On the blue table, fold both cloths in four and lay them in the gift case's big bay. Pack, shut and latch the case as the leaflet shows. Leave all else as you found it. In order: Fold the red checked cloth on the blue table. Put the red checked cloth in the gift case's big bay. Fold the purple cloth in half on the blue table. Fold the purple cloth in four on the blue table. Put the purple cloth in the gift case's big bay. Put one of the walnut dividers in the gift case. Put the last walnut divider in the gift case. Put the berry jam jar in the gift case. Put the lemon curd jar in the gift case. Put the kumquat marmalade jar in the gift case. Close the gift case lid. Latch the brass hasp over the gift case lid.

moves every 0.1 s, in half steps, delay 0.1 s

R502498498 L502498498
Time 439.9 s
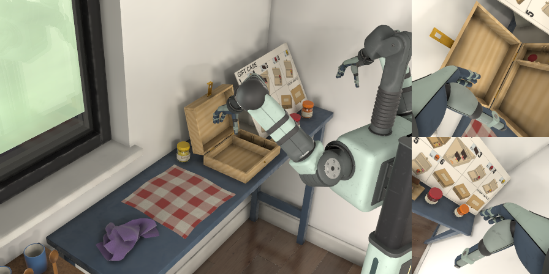C532 R647712705500600500446500584081t513490603i518589604m503590605r489590602e647642624 L526731650500600501554501416081t513510603i518411604m503411605r489410602e536657565

R502494498 L502494498
R502482498e500484504 L502480498e500484504
R502466498e498466504 L502464500e500466504
R502452498e500458502 L502452500e500458504
R502450498e502458500 L502450498e502458502
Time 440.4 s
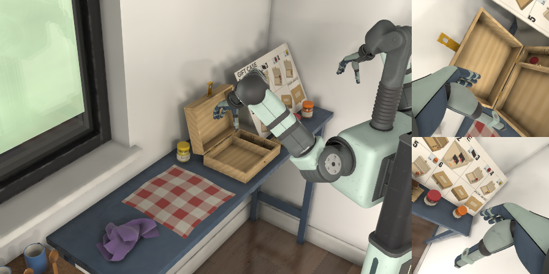C532 R647707705501600500446500584081t513490603i518589604m503590605r489590602e648638624 L527726650500600501554501416081t513510603i518411604m503411605r489410602e537653564

R502454500e502460502 L502454498e502460502
R502460500e500462504 L502460498e500462504
R502462500e498462504 L502462498e498462504
R502464498e496462504 L502464498e498462504
R502474498e495466507 L502474498e495470507
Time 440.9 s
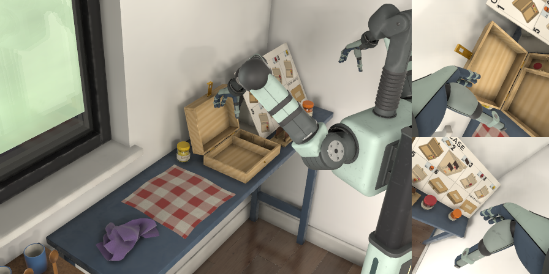C532 R647694705501600500446500584081t513490603i518589604m503590605r489590602e648625624 L527713650500600501554501416081t513510603i518411604m503411605r489410602e537639564

Le497486506
hold
hold
R502498498
hold
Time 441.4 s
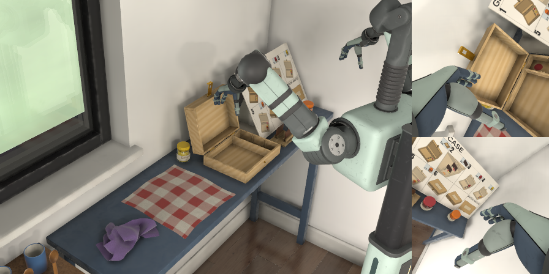C532 R647693705501600500446500584081t513490603i518589604m503590605r489590602e647623625 L527712650500600501554501416081t513510603i518411604m503411605r489410602e536637565

L502498498
Re516492497
Re530486493
hold
Re512496499
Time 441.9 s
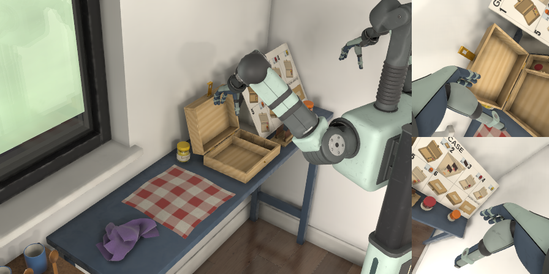C532 R647693705501600500446500584081t513490603i518589604m503590605r489590602e651621623 L526712650500600501554501416081t513510603i518411604m503411605r489410602e536637564

hold
hold
hold
B500501501
R502498498 B499507505
B497518512
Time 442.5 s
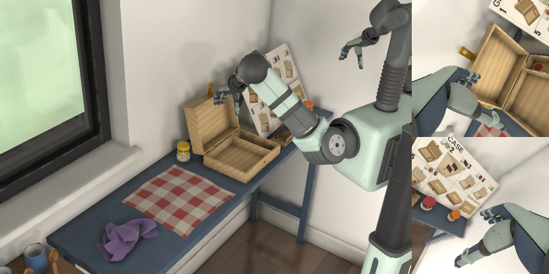C532 R646693705501600500446500584081t513490603i518589604m503590605r489590602e651620622 L526712649500600501554501416081t513510603i518411604m503411605r489410602e536637563

B496529520
B494538527
B492546533
B491552537
B491557540
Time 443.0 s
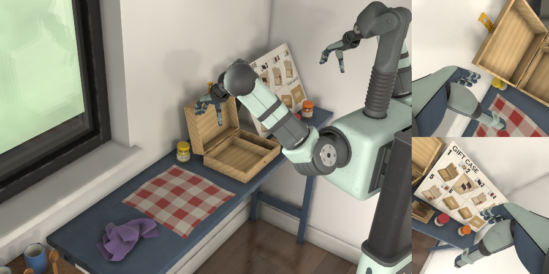C532 R617693691501600500438500578081t513490603i518589604m503590605r489590602e628620607 L503712624500600501562501422081t513510603i518411604m503411605r489410602e520637535

B490559542
B489559543
B490557541
B491554538
B492547533
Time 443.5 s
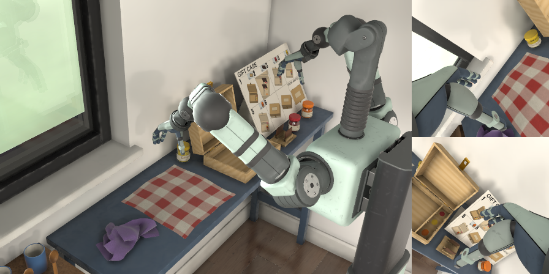C532 R578693665501600500427500568081t513490603i518589604m503590605r489590602e604620587 L475712582500600501573501432081t513510603i518411604m503411605r489410602e506637502

B493540529
B495530522
B497520515
B499510507
hold
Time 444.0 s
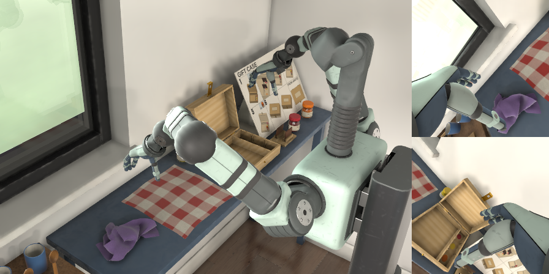C532 R553693643501600501420500560081t513490603i518589604m503590605r489590602e587620569 L459712550500600501580501440081t513510603i518411604m503411605r489410602e498637474

hold
hold
hold
hold
hold
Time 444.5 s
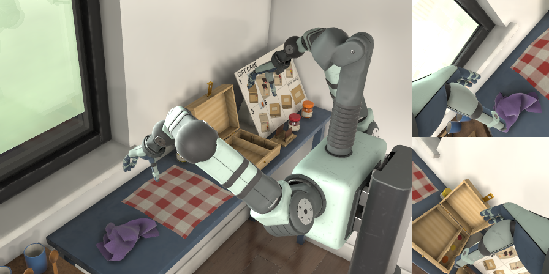C532 R554693644501600500420500561081t513490603i518589604m503590605r489590602e587620568 L460712551500600501580501440081t513510603i518411604m503411605r489410602e498637474

hold
hold
hold
Li499500500m500508500r500503501
Li497500500m500529494r500520500
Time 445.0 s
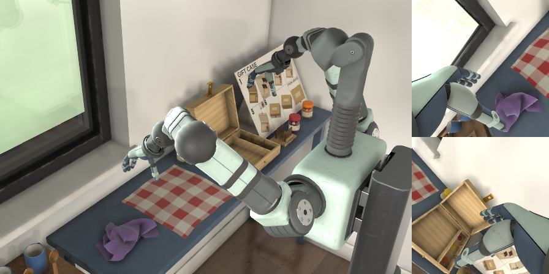C532 R554693644501600500420500560081t513490603i518589604m503590605r489590602e587620568 L459712551500600501580501440081t513510603i518411604m503411605r489410602e498637474

Li496500500m501546476r501549484
Li496500500m502542464r502551462
Lm503523467r502533458
Lm501507483r501510471
Lm500502494
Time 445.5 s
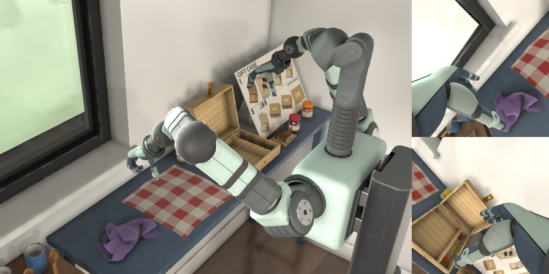C532 R554693643501600500420500561081t513490603i518589604m503590605r489590602e587620568 L459712551500600501580501440061t513510603i513412604m505463569r491467564e498637474

Lm500501495r500500495
Lm500500496r500499497
Ri499500500m500492500r500497501
Ri497500500m500471494r500480499
Ri496500500m501454476r501451484
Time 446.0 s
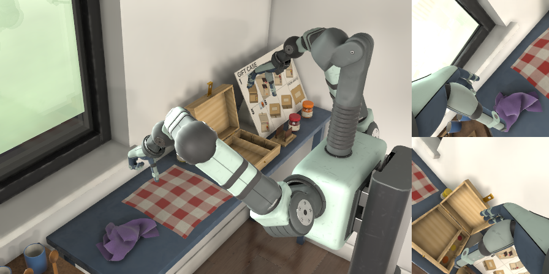C532 R554693643501600500420500560081t513490603i518589604m503588605r489589602e587620568 L459712551500600501580501440060t513511603i513412604m505463563r491466556e498637474

Ri496500500m502458464r502450462
Rm502477467r502468458
hold
Rm500498493
Rm500499496r500500495
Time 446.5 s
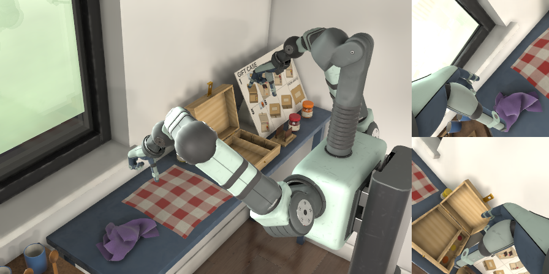C532 R554693643501600500420500561060t513490603i513588604m505537566r491534560e587620568 L459712551500600501580501440060t513511603i513412604m505463563r491466556e498637474

R500502498t500502501i500497501m500500497r500500496 L502500500t500498501i500503501
R491510493t500505501i500494501 L502506502t500494501i500506501
R477524486t500509501i500491501 L505514508t500491501i500509501
R460540480t500511501i500490500 L505524514500502500500t500489501i500510500
R447554475500502500500t500510501i500494499 L506534520t500491501i500506499
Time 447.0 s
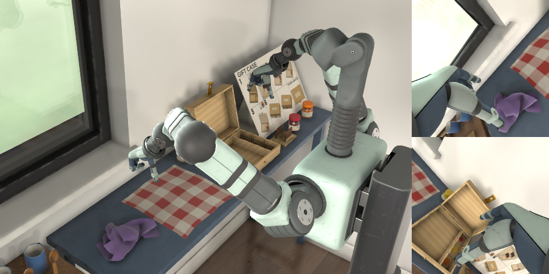C532 R550697641501600500420500560050t513495604i513578607m505537563r491534555e583622567 L460714552500600501580501439049t513505604i513422607m505463563r491466556e497638476

R439562469t500506499e472514499 L506538522t500494499
R437564468500502502500t500505499i500496499e491506509 L508538521500502500500t500495499i500504499
R439562469t500507499i500497499e494506519 L510538521t500493499i500503499
R439562467500502502500t500503500i500496500e488510525 L510538521t500497500i500504500
R437562470t500503500i500497500e483512532 L510538523500502500500t500497500i500503500
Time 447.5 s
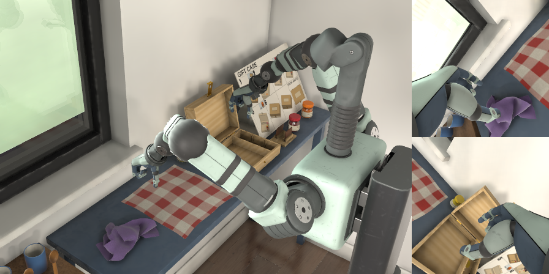C532 R533714633500600500421500562033t513508605i513570605m505537563r491534555e578625570 L461725558500600500579500438034t513493605i513430605m505463563r491466556e493642485

R437562468500502502500t500499500i500498500e479518538 L508540523t500501500i500502500
R437562470500504502500t500504500i500494500m500500499r500500499e476524542 L506538522500502500500t500496500i500506500m500500499r500500498
R439564471t500501500i500499500m501500500r501500500e468532543 L508540523t500499500i500501500m500500499r500500499
R445566475r500500501e462542546 L508546525m500501500
R452572484500502500500t500501500r500500501e454552540 L506554526500502502500t500499500m500500501
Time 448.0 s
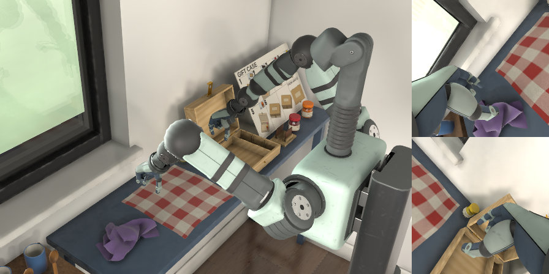C532 R517731626500600500422500563029t513510605i513565605m505537562r492534555e573630578 L463735564500600500578500437029t513490605i513435605m505463562r491466555e491647492

R459580496 L503564530
R468586503m499500500 L501572532
R475586508 L501576532
R479574510 L503568528500500500500
R486554505500500502500e479550532 L504550520
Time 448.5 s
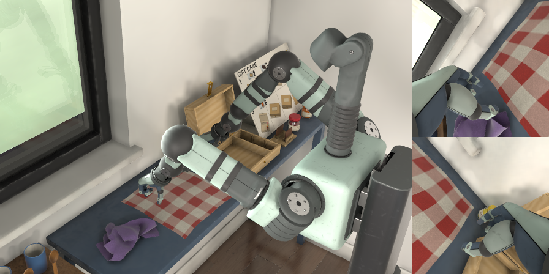C532 R506754624501600500423501563029t513511605i513567605m505537563r492534556e559646587 L463754573500600500577500437029t513489605i513433605m505463563r491466555e489659505

R494532503e495532533 L503528512
R498512500e498518518 L502510504
hold
R502498498 L502498498
hold
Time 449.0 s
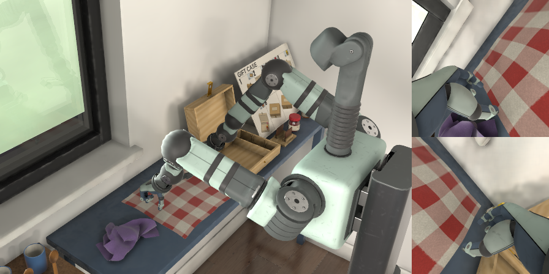C532 R503762625500600500423500563029t513511605i513567605m505537563r492534556e557653592 L463762576500600500577500437029t513489605i513433605m505463563r491466555e488665510

hold
hold
R504498500 L502496500
hold
hold
hold
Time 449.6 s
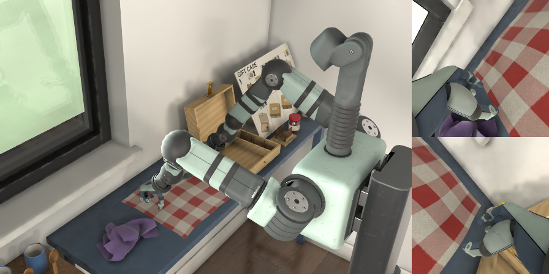C532 R503762625500600500423500563029t513511605i513567605m505537563r492534556e557653592 L463762576500600500577500437029t513489605i513433605m505463563r491466555e488665510

R505514493500504500500 L502512498500504500500
R511532487502508502500 L502528496502506502500
R511540487502506502500 L500536496502506502500
R507540489500506502500 L500536496500506500500
R505532493 L500528498
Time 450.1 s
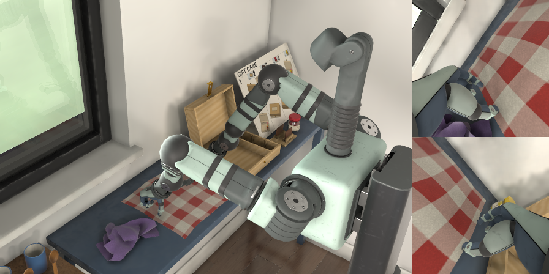C532 R505769623499600501425499566029t513511605i513567605m505537563r492534556e555657592 L462768575499600501575501433029t513489605i513433605m505463563r491466555e487668510

R504520498 L502520498
R504508500 L504512498
R502506500 L504512498500500500500t500498500i500499500
Rt499500500 L502512498i500499500
hold
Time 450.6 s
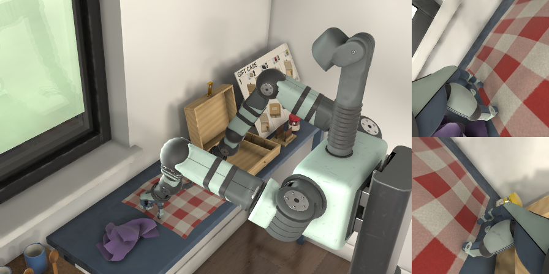C532 R505772622498600500426498567029t513511605i513567605m505537563r492534556e553661592 L462770576499600501574501433029t512490604i513433605m505463563r491466555e487671511

Rt500502500i500498500 Lt501498500i500501500
Rt500505500i500495500 L502508496t501495500i500505500
L502504496
Ri500495500 L502504498t500495500i500505500
Ri500495500 Lt500495500i500505500
R502506500502500500500t500505500i500495500 Li500505500
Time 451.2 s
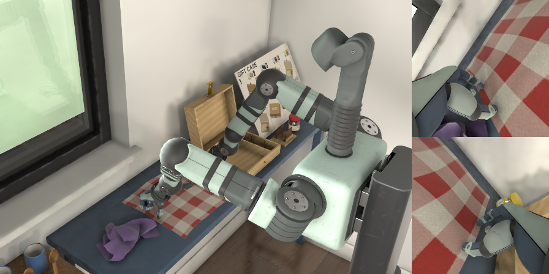C532 R505772622499600500426499567026t513511605i513562605m505537562r492534556e553661592 L462770575499600501574501433025t512488604i513437605m505463563r491466555e487671511

Ri500495500 Lt500495500i500505500
Rt500505500i500495500 Lt500495500i500505500
Rt500506500i500495500 Lt500495500i500505500
Ri500495500 Lt500495500i500505500
Rt500506500i500495500 Lt500495500i500505500
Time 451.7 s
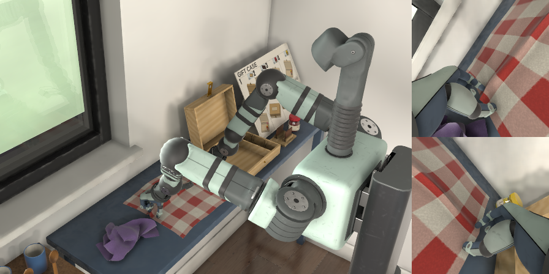C532 R505772622499600501426499567021t513513605i513555606m505537562r492534556e553661592 L462770575499600501574501433017t512483605i513444605m505463563r491466555e487671511

Rt500506500i500494500 Lt500494500i500505500
Rt500507500i500494500 Li500506500
Rt500507500i501494500 Lt501494500i501506500
Rt500508500i501494500 Lt501494500i501506500
Rt500508499i501493499 Lt501494500i501506500
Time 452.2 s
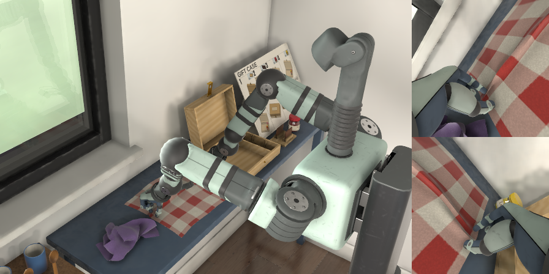C532 R505772622499600501426499567014t512516605i513548606m505537562r492534556e553661592 L462770576499600501574501433009t512479605i513450606m505463563r491466555e487671511

Rt500508499i501493498 Lt500494499i501506499
Rt501508499i501494498 Lt500493499i501507498
R502504500t500506500 L502504498i501506498
R504498500t500505500i500499500 L502498498t500495500i500503499
R502488500t500505500 L502490498t500495500
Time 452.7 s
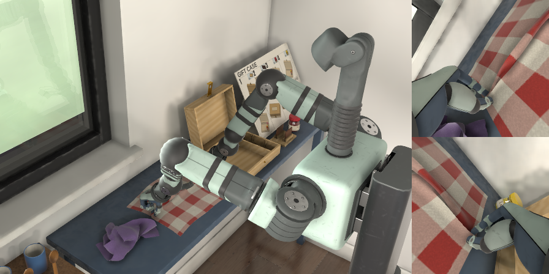C532 R505772622499600501426499567000t513525605i515539604m505537562r492534556e553661592 L463770575499600501574501433000t513471605i514458605m505463563r491466555e487671511

R502470500t500506500 L502476498t500494500
R504454498t500506500 L502462498t500493499
R504454498t500507500 L504462498t500492499e501482488
R504462498t500508499 L502468500t500494499i500501500
R502478500t500509499 L502482500t501491497i501506498m500500498
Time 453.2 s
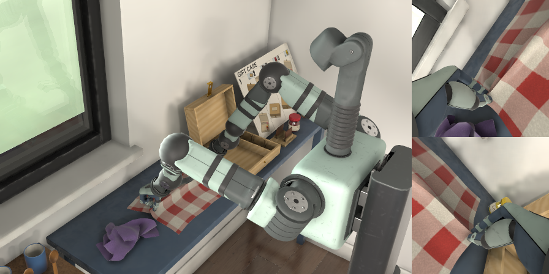C532 R505764622499600501426498567000t512529606i514541605m505537563r492534556e556653590 L463763575499600501574501433000t512468606i514456606m505463563r491466555e487665508

Rt501506498 Lt501487495i502512495m500500497r500500498
Rt501510497i501492497m500500499r500500498 Lt502487495i503514495
Rt501514495i502487495m500500497 Li502513495m500500497r500500498
Rr500500497 Lm500500497r500500498
Rm500500497 Lr500500498
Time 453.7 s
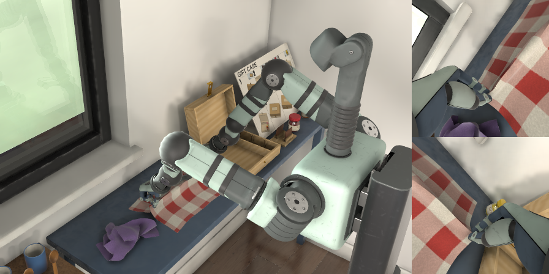C532 R505762623499600501426499567000t512531606i514542605m505537561r492534554e557652590 L462762575499600501574501433000t512467605i514456606m505463559r491466553e487665508

Rm500500497r500500498 Lm500500497r500500498
Rt502515495r500500498 Lr500500498
Rm500500497r500500498 Lm500500498r500500498
Rr500500498 Lm500500498r500499498
Rm501500498r500500498 Lm500500498r500499498
R500494500m501500498r500500498 L500496500m500500498r500499498
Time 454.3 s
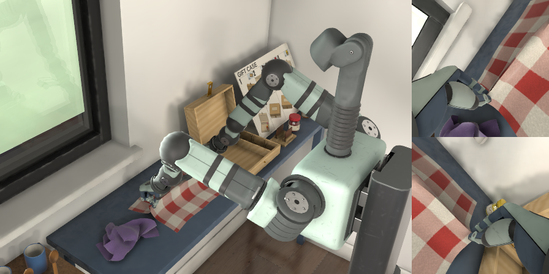C532 R505762623499600501426499567000t512531606i514542605m505537556r492534550e557652590 L462762575499600501574501433000t511467605i514456606m505463555r491465549e487665508

R494482505500498500500m500500498r500501498 L496484502m500499498
R487466511500496500500 L490466505500498502500r500499499
R480444518500496500500m500501498r500501499 L483444512500494500500
R472428525500494500500r500501499 L478428518500494500500
R465422531500492500500 L472422521500494500500
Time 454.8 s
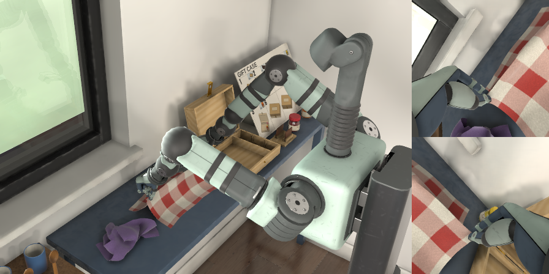C532 R501753626499600501424499565000t512531606i514541605m505537553r492535548e559649590 L459752578499600501576501435000t511467605i514456606m505462553r491464547e489661507

R459424534498492500500r500501499 L468426523498494500500
R459436536498494500500 L468438523498494500500
R470460527500496500500 L476462518500494500500
R491496509502496502500 L494496503502496502500
R513526491505498506500 L517526484505498506500
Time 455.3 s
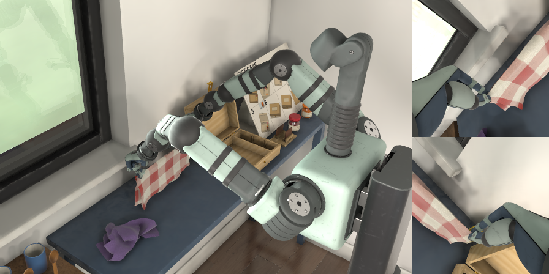C532 R491739634499600500420499561000t512531606i514541605m506538552r492536547e562646592 L452738583499600501579501439000t511467605i514456606m505462553r491464547e493655510

R537546470509500511500 L539546466507498509500
R554556457511500513500 L554554455509500513500e482514480
R560560452509500513500 L562558450509500513500
R562564452509500511500 L564560450509500511500
R562564454507500509500 L562560452507500509500
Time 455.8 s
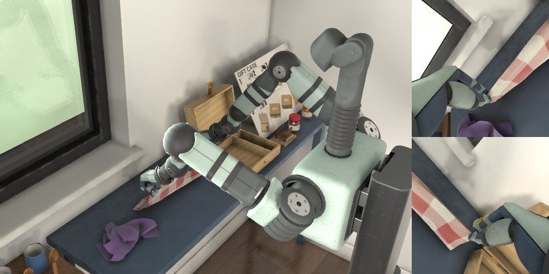C532 R503752625489599508421486560000t512531606i514541605m506538552r492536547e561646590 L464752573489599508579513440000t511467605i514456606m505462553r491464547e490657506

R560560456505502508500e481532512 L562558454507500507500
R560552458505502506500e486534519 L560550456505500506500
R556544459504500504500e483534510 L556542457502500504500
R553534461e482530500 L552532459
R545524466e491526509 L545522464
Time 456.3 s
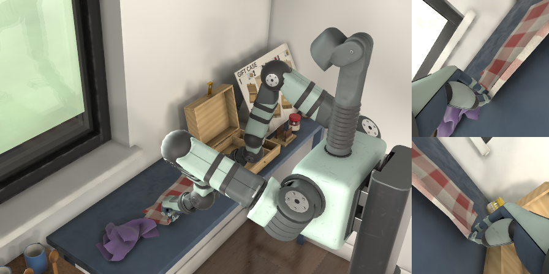C532 R519766613483598512422479559000t512531606i514541605m506538552r492536547e556654591 L480766562484598513578521441000t511467605i514456606m505462553r491464547e488665510

R534516475e500522520 L532514475
R523510486e502516518 L521508486
L511504493
R504500498
hold
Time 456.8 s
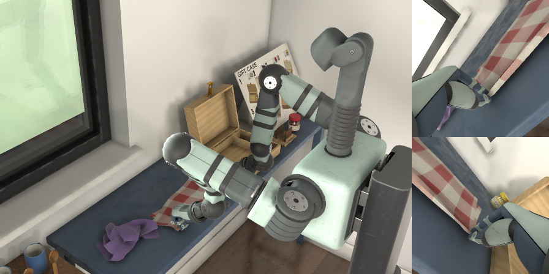C532 R525769608483598512422479559000t512531606i514541605m506538552r492536547e555658594 L486769557484598513578521441000t511467605i514456606m505462553r491464547e489669513

hold
Ri502489496 Lt502488496i502512496
Rt501507497i500498498m500499503r500499502 L502498500t502495498i501504498m500501503r500501502
Rt501496499i498511501m500499507r500499504 Lt501506499i499492500m500502506r500502505
Rt500490499i497518501m500501507r500497506 Lt501512500i499486500m500500505r500501505
Rt500488500i497517500m500499506r500498506 Lt501513500i499485500m500501504r500501505
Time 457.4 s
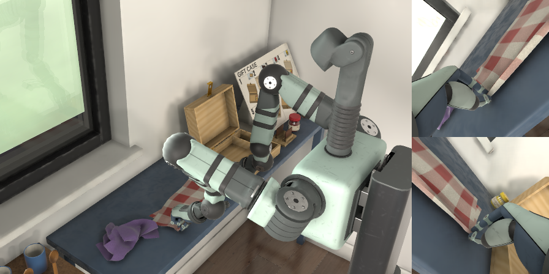C532 R525769608484598512422479559000t513530605i514546605m506537557r492535550e555658594 L486769557484598512578520441000t512469604i514453605m505464557r491466550e489669513

Rt500492500i499510500m500500502r500499505 Lt500509500i499491500m500500502r500501504
Ri499503500m499500502 Lm500500502
Rm499500502 Lt500501500m500500502
Ri500499500 Lm500500502
Lm500500502
hold
